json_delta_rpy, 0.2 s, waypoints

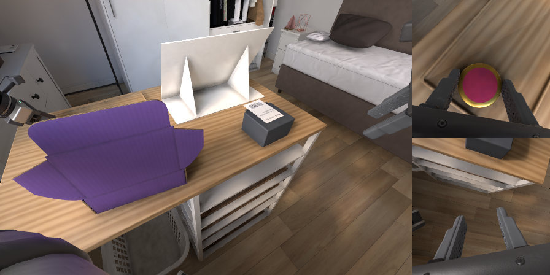R 473 -168 1030, 29 24 -93, 95 -19 25, 44. L 369 716 844, 58 -13 -81, -21 -98 0, 60. Base. Head 22 44. Camera 116 31 1237, 67 27 -70, 38 -93 0

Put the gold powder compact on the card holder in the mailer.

{"left": {"position": {"x": 0.2, "y": -0.5, "z": 19.0}, "grip": 0.48}}
